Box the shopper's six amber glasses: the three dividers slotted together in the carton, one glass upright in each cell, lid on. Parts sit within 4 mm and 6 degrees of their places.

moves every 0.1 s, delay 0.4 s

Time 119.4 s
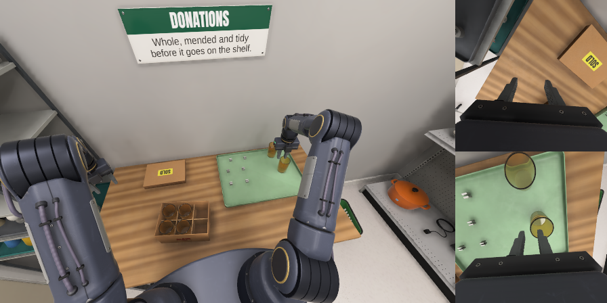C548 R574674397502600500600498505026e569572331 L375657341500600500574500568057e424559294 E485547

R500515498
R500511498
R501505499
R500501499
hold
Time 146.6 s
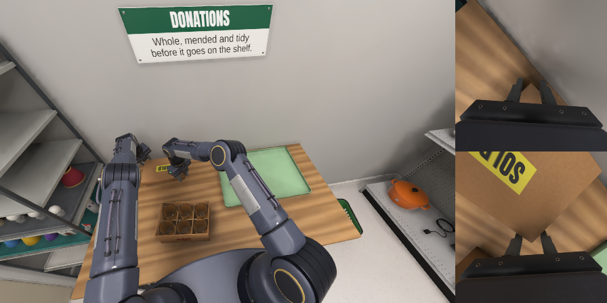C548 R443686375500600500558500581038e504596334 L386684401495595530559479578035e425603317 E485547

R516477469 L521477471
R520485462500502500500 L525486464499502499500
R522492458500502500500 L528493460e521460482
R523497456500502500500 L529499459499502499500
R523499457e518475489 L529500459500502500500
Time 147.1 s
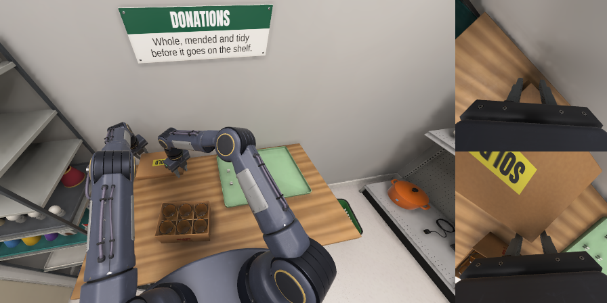C548 R447672367500600500560500580037e511580331 L390669395495595530561479577034e431583312 E485547

R522499457500501501500e516478489 L528501459500502500500
R522500456500502501500e514479487 L528501458499502499500
R523500456 L529501457499502499500
R523500457500502500500 L529500458
R522499457 L528501459499502499500
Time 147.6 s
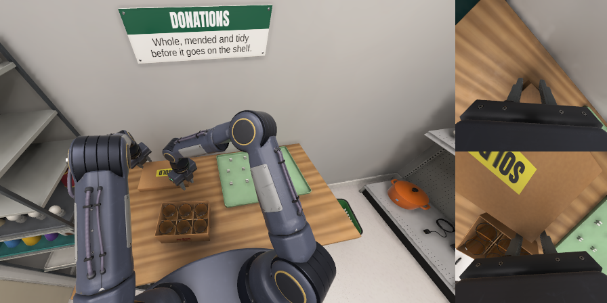C548 R459669346501600500562500578037e520565325 L403667376496595530563479575034e439564302 E485547

R522499457500501501500 L528501458
R522500458501501501500 L528501458499502500500
R522500458500502501500 L528501459499502500500
R519500463500502500497 L525501464499502499500
R516500469 L522501469
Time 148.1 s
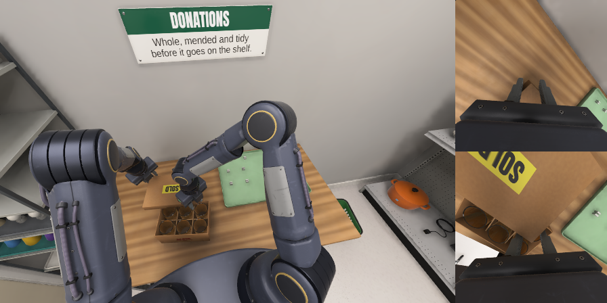C548 R471670324501600500565500576036e525554316 L416668355497595530565479573033e442552290 E485547

R511500476 L517500476499501499500
R508499483 L513500482
R503499491 L508500489
R500499497500500501500
hold
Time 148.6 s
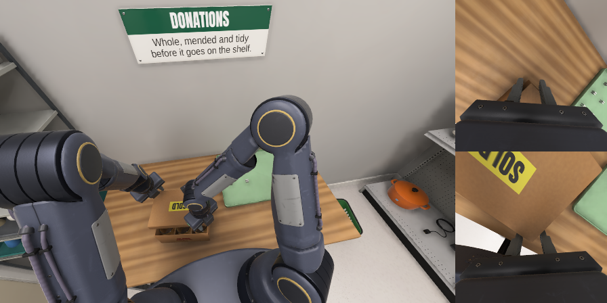C548 R482670305501600500567499574036e526548308 L428668337498595530567479571033e444546281 E485547

hold
hold
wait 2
R496502499503500500500 L501503497502501498500
R495505498505501499500 L500506495504501497500
R493507496506500498500 L498508494504500496500
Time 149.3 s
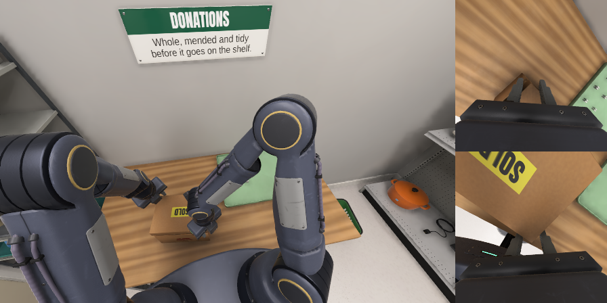C548 R483670302501600500567500574036e527547306 L429668335498595530567479571033e445545280 E485547

R494507497505500498500 L498508494504500497500
R495508498504500499500e483505498 L500509496503500498500
R497509500e488506502 L502509497
R500506502500500500500e494504502 L505506500
R501501504e500501501 L506502501
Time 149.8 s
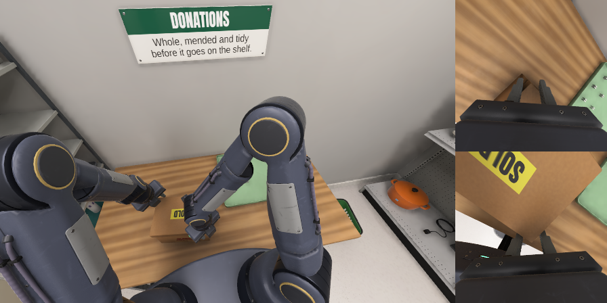C548 R482673301504600506567493574036e519547303 L428671334502594535567473569033e433546279 E485547

R502499505e503500502 L507500502500501499500
R502499505e504500503 L507501502
R501501503500500502500e504501505 L505502501498500500500
R500502502499500502500e504502507 L505503499497500501500
R499503501498500503500e503503508 L504503499496500501500
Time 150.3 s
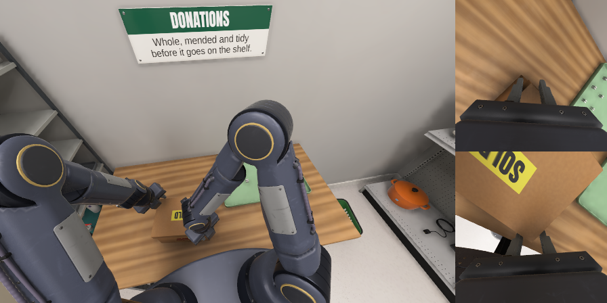C548 R483676302506600507567491573035e517549303 L429673335502593537567471569033e430548281 E485547

R499503501497500503500e503503508 L503504498496500501500
R498502501497500503500 L503503498497500502500
R498503501497500502500 L503504498497500502500
R498506500 L503506498
R498509500499500502500 L503510497498501500500
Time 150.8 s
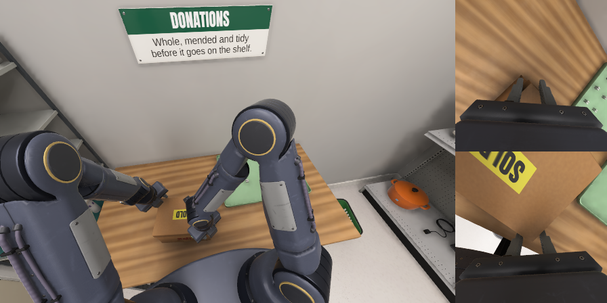C548 R483677303503600503567496574035e518550307 L429675336501594533567475570033e436548284 E485547

R497510500 L502511497
R497509500 L502511497
R497505500
hold
hold
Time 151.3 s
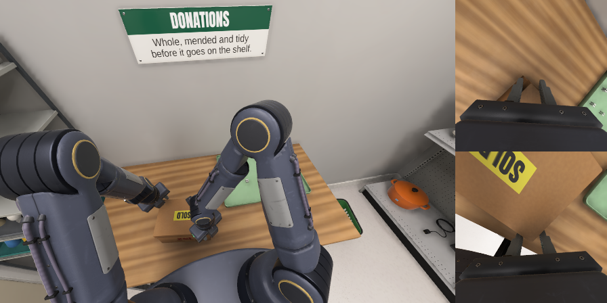C548 R483681302501600500568500574035e517552310 L429679336498595530568479570033e438551288 E485547

R498500501501500501521 L503500498499500499522
hold
hold
hold
hold
R500499499 L500500499
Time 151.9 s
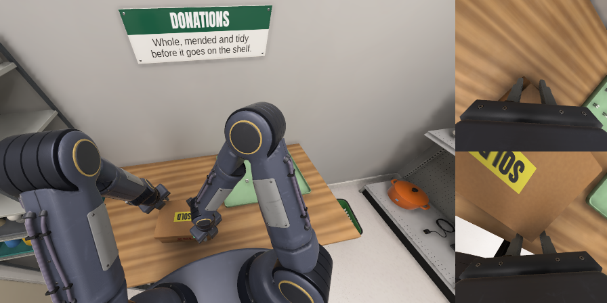C548 R483683302501600500568500574035e515553309 L429681336499595530568479570033e437552289 E485547

R500497499 L500498499
R500489499 L500489499
R501478498500500500524 L500477499500500500524
R502464497 L501464497
R502456495 L502456495e530478467
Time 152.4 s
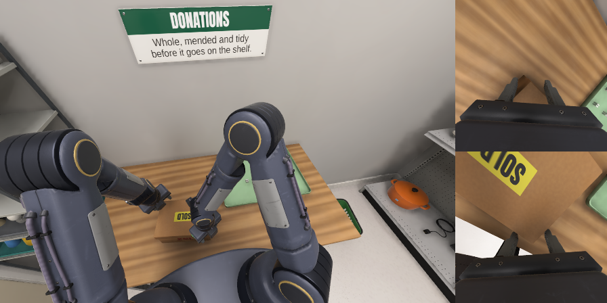C548 R482683303500600500568500574056e515553309 L430681335499596529568479570055e437552289 E485547

R502454493 L503454493e529479463
R503458491 L503457492
R502466491 L502466492
R501471493 L501471493
R501478494 L501478494
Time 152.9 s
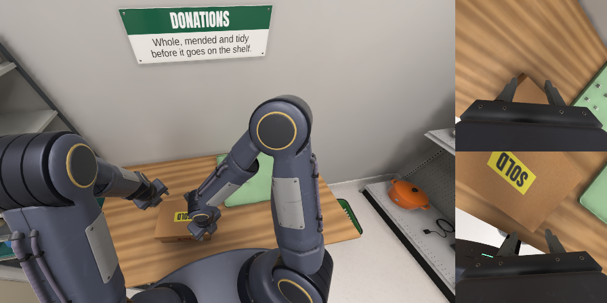C548 R483667301500600501568500574073e532545304 L430665334499596529568479570072e448542275 E485547

R502485495 L501484495
R501492497 L501492497
hold
hold
hold
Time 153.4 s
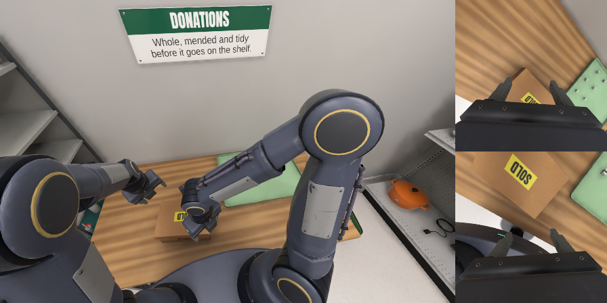C548 R483651298500600500568500574080e542540298 L431649331499596529568479570079e452537262 E485547

hold
hold
hold
hold
R500500499 L500499500
hold
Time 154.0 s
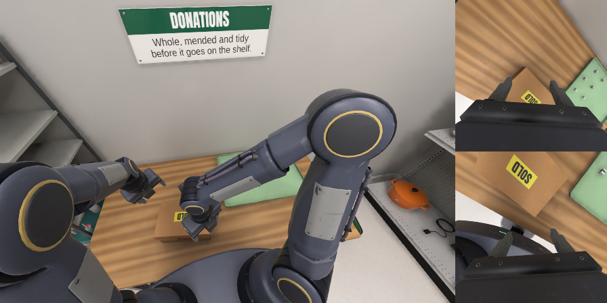C548 R484650298500600500568500574080e543540297 L431648330499596529568479570079e452537262 E485547

hold
hold
hold
hold
hold
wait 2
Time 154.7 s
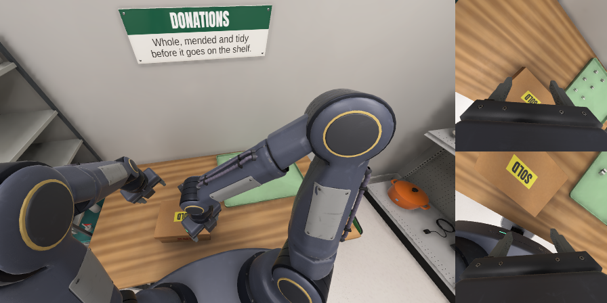C548 R483650298500600500568500574080e543540298 L431648331499596529568479570079e452537262 E485547

hold
hold
hold
hold
hold
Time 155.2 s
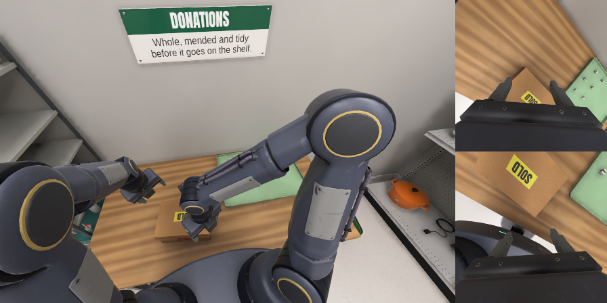C548 R483650298500600500568500574080e543540298 L431648331499596529568479570079e452537262 E485547

done
